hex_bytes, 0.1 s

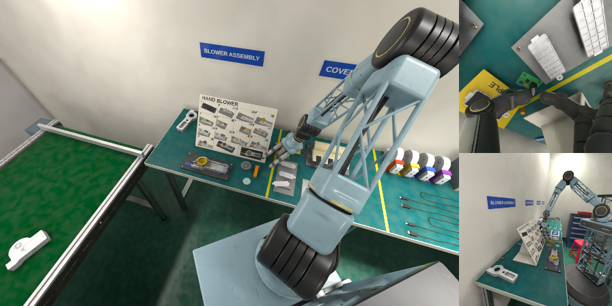R 301 861 681, -17 97 20, -85 -4 -52, 14, tips 0 -20 158, 30 125 157, 0 18 160, -30 125 156. Camera 1715, 0 78 62, 100 0 0

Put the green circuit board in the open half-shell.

802800821800800800E73800800800800800800800800800800800800
